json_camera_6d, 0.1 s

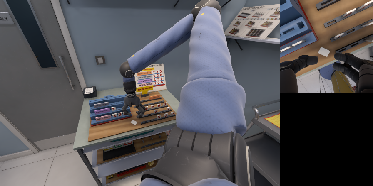R -41 165 790, 8 84 53, 98 3 -20, 42, tips 0 -34 159, 15 30 159, -15 30 159. Base. Head -51 33. Camera 1515, 0 -83 -55
{"arm": {"position": [-0.041, 0.165, 0.790], "rotation": [0.184, -0.537, 0.823, 0.980, 0.030, -0.199], "gripper": 0.042, "thumb": [0.000, -0.034, 0.159], "index": [0.015, 0.030, 0.159], "middle": [-0.015, 0.030, 0.159]}, "base": [0.000, 0.000, 0.000], "head": [-0.897, 0.582]}

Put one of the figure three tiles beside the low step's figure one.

{"arm": {"position": [-0.041, 0.169, 0.792], "rotation": [-0.016, -0.544, 0.839, 0.998, -0.066, -0.023], "gripper": 0.043, "thumb": [0.000, -0.034, 0.159], "index": [0.015, 0.031, 0.160], "middle": [-0.015, 0.031, 0.160]}, "base": [0.000, 0.000, 0.000], "head": [-0.897, 0.582]}
